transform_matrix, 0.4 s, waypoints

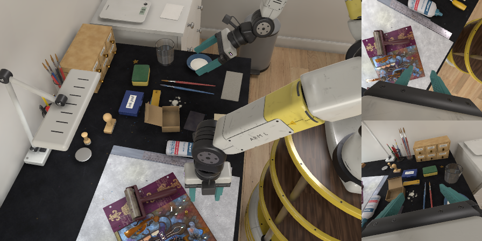R 608 -231 153, 77 16 -62, 20 -98 0, 110. L 515 300 157, 0 0 -100, -98 -20 0, 55. Camera 508 679 993, 11 -59 -80, -98 -18 -1
right matrix: 0.604 0.196 0.772 0.608 0.118 -0.981 0.156 -0.231 0.788 -0.003 -0.616 0.153; gripper: 0.110
left matrix: 0.204 -0.979 -0.004 0.515 -0.979 -0.204 0.000 0.300 -0.001 0.004 -1.000 0.157; gripper: 0.055

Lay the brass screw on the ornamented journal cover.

done
